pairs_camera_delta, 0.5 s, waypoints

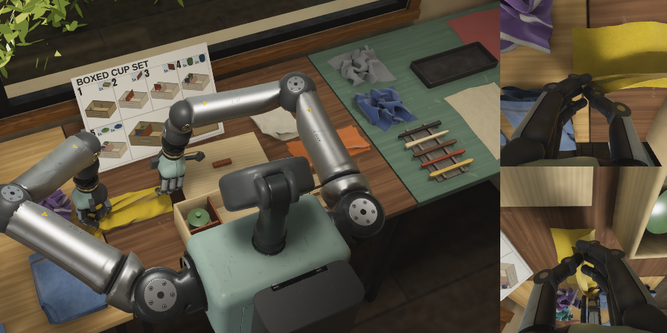R -241 58 1803, -23 65 73, 42 74 -53, 0, tips 0 -10 144, 23 -2 145, 0 7 148, -23 1 145. L -429 139 1751, -7 62 78, 95 -20 25, 0, tips 0 8 145, 23 3 145, 0 -9 149, -23 1 145. Base. Camera 1554, 5 -62 -78

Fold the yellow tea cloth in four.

R: position x=-14 y=-9 z=+31 rotation rx=+6.0 ry=+0.6 rz=+1.0 thumb thumb_x=+0 thumb_y=+5 thumb_z=-3 index index_x=+0 index_y=+0 index_z=+0 middle middle_x=+0 middle_y=-8 middle_z=-3 ring ring_x=+0 ring_y=+0 ring_z=+0 | L: position x=-10 y=-7 z=+20 rotation rx=+0.1 ry=+0.0 rz=+0.1 thumb thumb_x=+0 thumb_y=-9 thumb_z=-4 index index_x=+0 index_y=+0 index_z=+0 middle middle_x=+0 middle_y=+11 middle_z=-4 ring ring_x=+0 ring_y=+0 ring_z=+0 | base forward=+0 left=+0 turn_left=+0.0
